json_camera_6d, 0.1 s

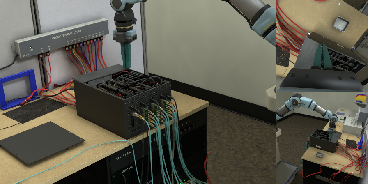R -42 -104 1759, 6 93 37, 88 13 -46, 4. Camera 720, -6 -93 -37
{"arm": {"position": [-0.042, -0.104, 1.759], "rotation": [0.473, -0.356, 0.806, 0.879, 0.130, -0.459], "gripper": 0.004}}

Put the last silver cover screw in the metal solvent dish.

{"arm": {"position": [-0.042, -0.106, 1.758], "rotation": [-0.030, -0.373, 0.927, 0.998, -0.066, 0.005], "gripper": 0.000}}
